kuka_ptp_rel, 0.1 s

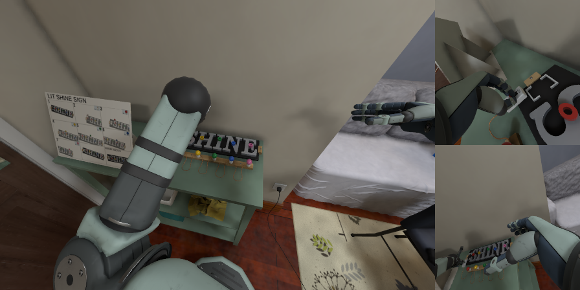R joints 146 61 68 109 35 -24 27, 487 -125 385, -1 95 -31, 96 -8 -26, 81, tips 13 -10 103, 18 89 104, 3 90 105, -11 90 102. L joints 127 -5 -27 98 18 -23 89, 500 467 55, 20 11 -97, 25 -97 -6, 6, tips 13 -32 102, 18 -43 101, 5 -59 107, -8 -34 49. Torso joints 684. Base. Camera 125 35 558, 62 31 -72, 44 -90 0

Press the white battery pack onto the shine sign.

R: PTP_REL {A1 0.05, A2 0.05, A3 0.02, A4 0.07, A5 0.04, A6 0.01, A7 0.02}
L: PTP_REL {A1 -2.32, A2 0.24, A3 -0.43, A4 -4.34, A5 0.69, A6 -1.83, A7 -0.48}
L: GRIP(0.0)
L: SET_thumb({thumb_x 0.9, thumb_y -3.6, thumb_z -2.0})
L: SET_index({index_x 0.0, index_y 1.4, index_z -0.9})
L: SET_middle({middle_x -0.1, middle_y 1.5, middle_z -0.9})
L: SET_ring({ring_x 0.0, ring_y -0.5, ring_z -1.1})
